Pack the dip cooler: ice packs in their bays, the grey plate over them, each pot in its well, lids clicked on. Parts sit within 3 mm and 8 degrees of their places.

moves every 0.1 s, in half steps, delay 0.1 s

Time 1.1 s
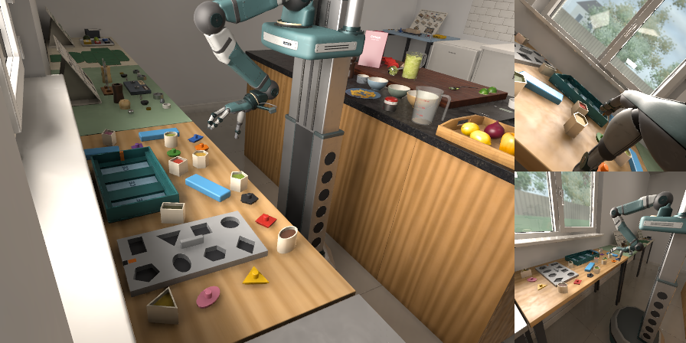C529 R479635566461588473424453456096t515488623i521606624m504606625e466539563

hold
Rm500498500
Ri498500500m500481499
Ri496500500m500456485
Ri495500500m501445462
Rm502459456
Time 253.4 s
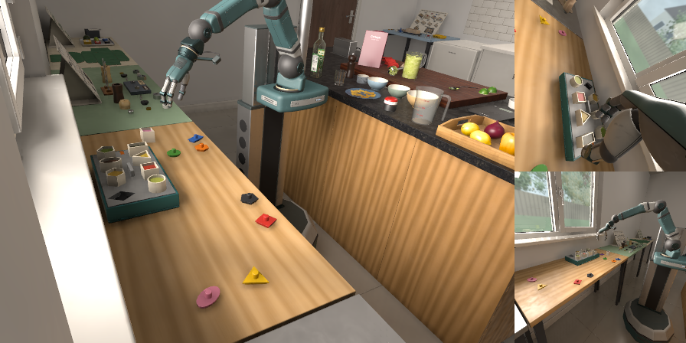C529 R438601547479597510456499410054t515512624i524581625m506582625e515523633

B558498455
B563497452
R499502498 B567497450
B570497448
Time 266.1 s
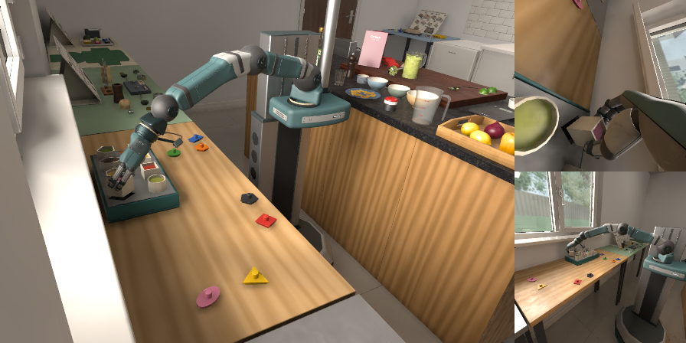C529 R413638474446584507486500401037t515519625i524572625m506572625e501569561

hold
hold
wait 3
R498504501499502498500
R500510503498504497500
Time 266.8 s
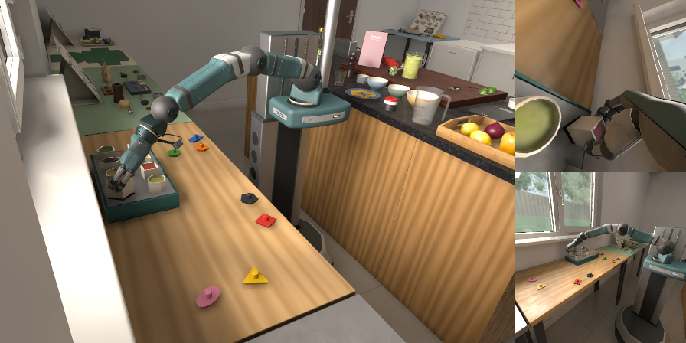C529 R412638474446584507487499401037t515519625i524572625m506572625e501570561

R500514503
R500514500
R500516500
R500518500t502516497
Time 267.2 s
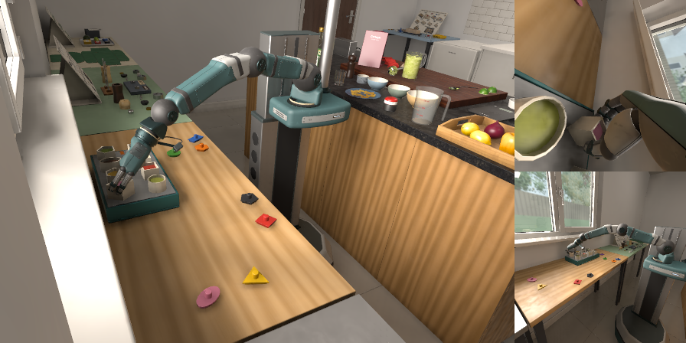C529 R412641474447584507485499401037t515519625i524572625m506572625e500571561

R500514500
hold
hold
Rt501508499i500496499m500496499
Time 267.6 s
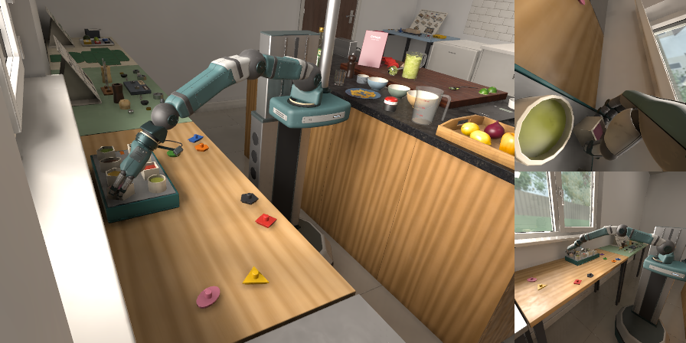C529 R412643474447584507485498401037t515519625i524572625m506572625e500573561

Rt500499500i500499500m500499500
Rt500498500i500502500m500502500
Rt500496500i500504500m500504500
Rt500494500i500508500m500507500
Rm500506500
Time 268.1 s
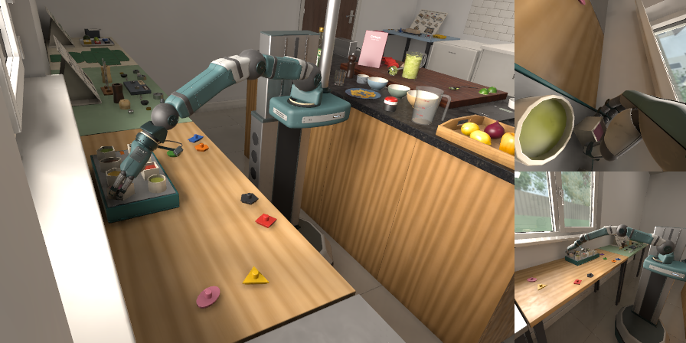C529 R412643474447584507485499401042t515517625i525574625m506574625e500573561

Rt500498500i499504500
hold
Rt500501500
hold
R500490500
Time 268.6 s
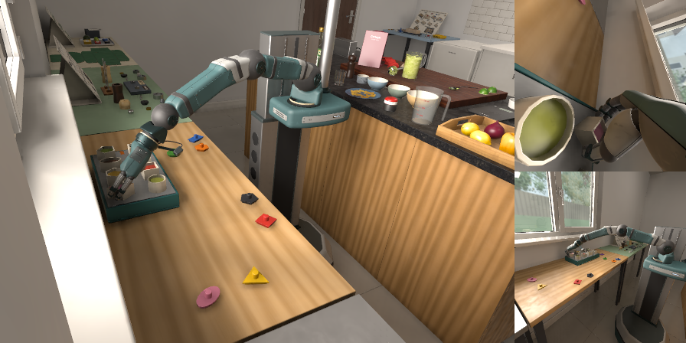C529 R412643474447584507485499401052t515513625i524580625m506580625e500573561

R500474500
R504452502499502498500
R511430502500504493500
R520414503498510487500t500512500i500488500m500488500
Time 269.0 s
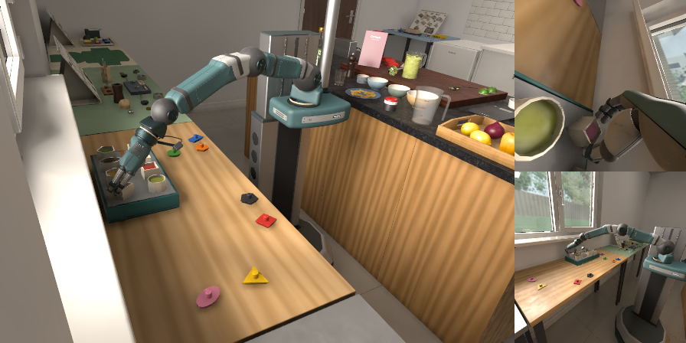C529 R413638474447585507484498401052t515513625i524580625m506580625e501570561

R529410505497514480500
R533412507496518475500t500512500i500489500m500489500
R535416506496520475500t500503499i500498499m500498499
R532422506495522476500t501508498i500496499m500496499
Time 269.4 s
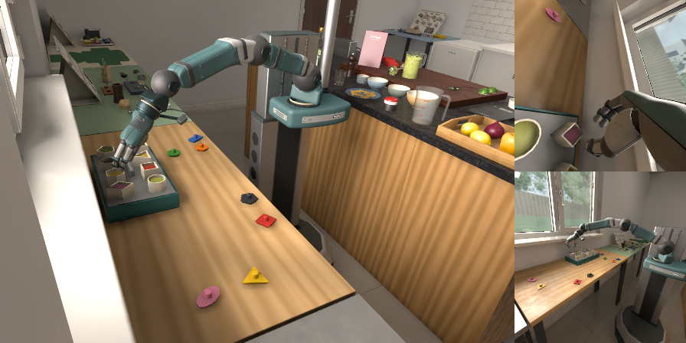C529 R419619475460591509475498403030t515524625i524569626m506569625e504561563

R529428505493522478500t500502500i500498500m500499500
R526442505494518482500t501507499i500496500m500496500
R518458504496514488500t501510497i499494499m500494498
R510476503497508492500t500498500i500501500m500500501
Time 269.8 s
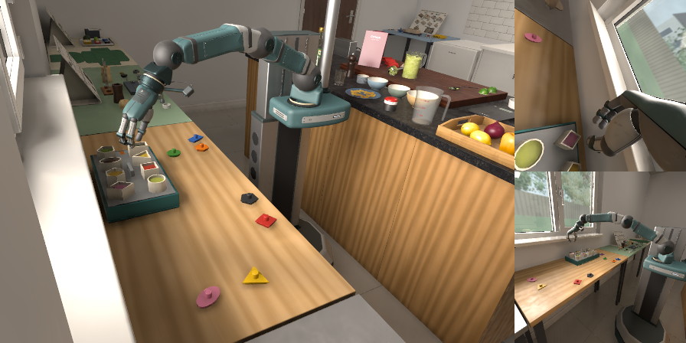C529 R426605476476597509460499408021t515529624i524565625m506566625e506555565

R504490502499504496500m500502501
Rt499493502
hold
Rm500501500
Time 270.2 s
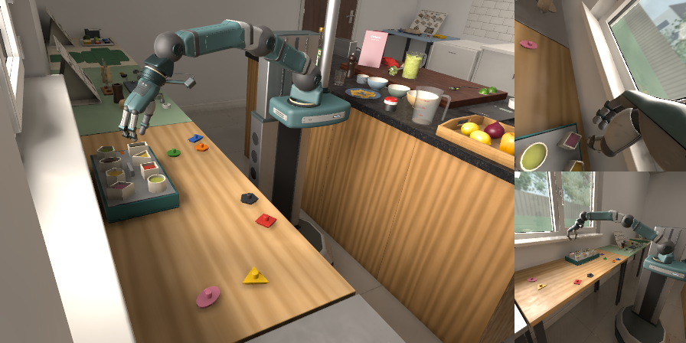C529 R427601476480597509456499410022t515529624i524566625m506566625e507555565

B498500500
B493500501
B486500501
B478500501
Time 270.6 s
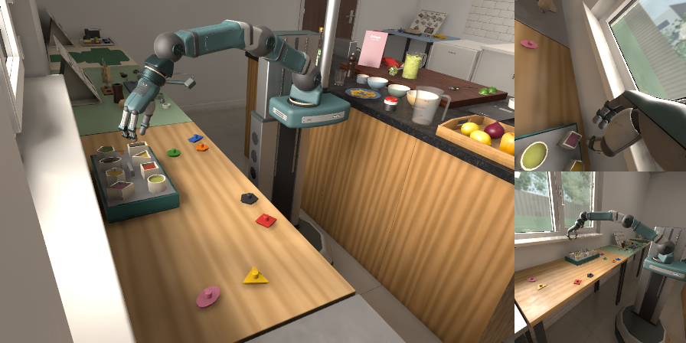C529 R427602477480597509457500410024t515527624i524566625m506566625e506555566

B471500502
B464500503
R500500500 B457500503
B451500503
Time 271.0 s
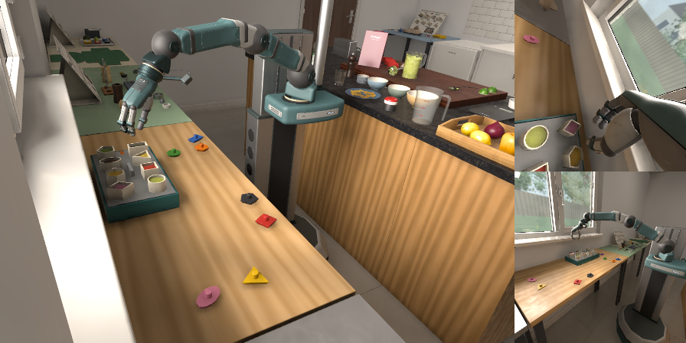C529 R423602487480597509457500410024t515527624i524566625m506566625e502555576

B445500505
B441500506
B437500506
B433500506
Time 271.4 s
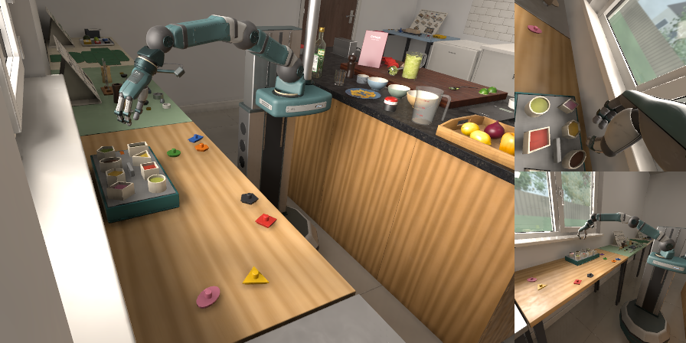C529 R415602506479597509458500409024t515527624i524566625m506566625e492555596

B430500507
B429499507
B428499507
B427500505
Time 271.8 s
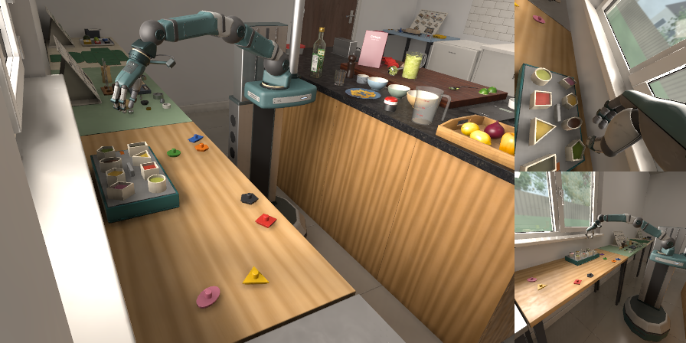C529 R404602530479597508460499408024t515527624i524566625m506566625e480555622

B428500505
B429499507
B431499507
B434500505
